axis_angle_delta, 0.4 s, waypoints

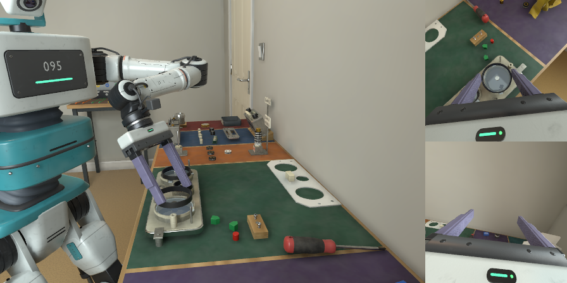R 428 -273 496, 91 41 -7, 42 -90 11, 128. L 413 48 82, 51 -9 -86, -17 -99 0, 89. Base. Camera 737 -504 395, -35 89 -29, 93 36 -3

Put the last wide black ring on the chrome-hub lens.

right position: 0.0 0.0 0.0
left position: 0.0 0.0 -0.5; rotation: -0.73 -0.15 0.66 0.2; gripper: 8.4
base: 0.0 0.0 0.0
